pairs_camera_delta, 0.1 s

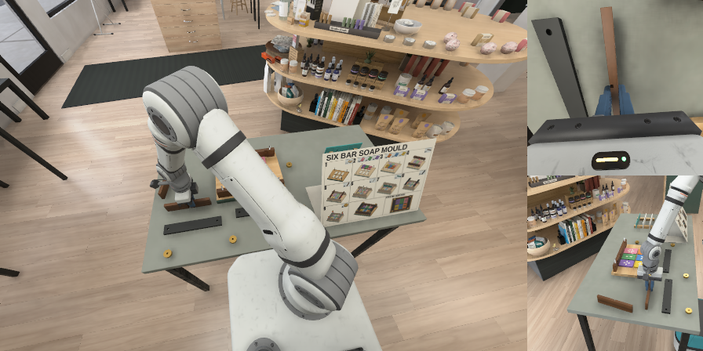R -290 109 802, 0 60 80, -18 -79 59, 11. Base. Camera 1563, 0 -60 -80

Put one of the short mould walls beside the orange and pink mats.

position x=+0 y=-7 z=-9 grip=-11
